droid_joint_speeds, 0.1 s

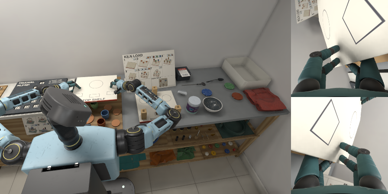R joints 57 56 -54 106 83 -41 -9, 594 -127 143, 58 65 -48, 33 36 87, 7, tips 19 -17 129, 19 7 129, -19 5 128, -19 -17 131. L joints 110 56 -119 102 -65 16 162, 607 124 144, 58 -65 -49, -33 36 -87, 7, tips 18 17 129, 19 -6 129, -19 -5 129, -19 17 131. Torso joints 638. Base. Camera -286 -224 918, 69 -11 -72, -13 -99 2

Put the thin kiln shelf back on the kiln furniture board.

[0.14, -0.56, 0.00, -0.86, 0.15, -0.02, -0.61, 1.00, 0.000, 0.000, 0.000, 0.000, 0.000, 0.000, 0.000, 0.000, 0.000, 0.000, 0.000, 0.000, -0.64, -0.39, 0.66, -0.92, 0.54, 0.32, -0.87, 1.00, 0.000, 0.000, 0.000, 0.000, 0.000, 0.000, 0.000, 0.000, 0.000, 0.000, 0.000, 0.000, 0.000, 0.000, 0.000, 0.00]
